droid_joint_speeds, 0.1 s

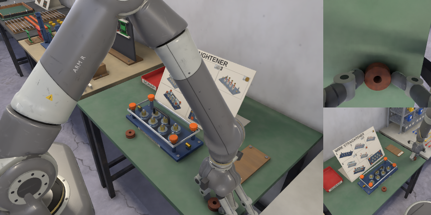R joints -17 40 -32 122 34 35 22, 497 -91 24, 0 0 -100, 18 -98 0, 37, tips 0 -31 176, 30 125 157, 0 30 178, -30 125 157. Torso joints 765. Base. Camera 161 -420 725, 37 71 -60, 88 -48 -4

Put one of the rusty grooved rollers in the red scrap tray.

[0.00, 0.00, 0.00, 0.00, 0.00, 0.00, 0.00, 0.87, 0.000, 0.029, -0.007, 0.000, -0.020, 0.017, 0.000, -0.043, -0.016, 0.000, -0.032, 0.027, 0.000, 0.000, 0.000, 0.00]
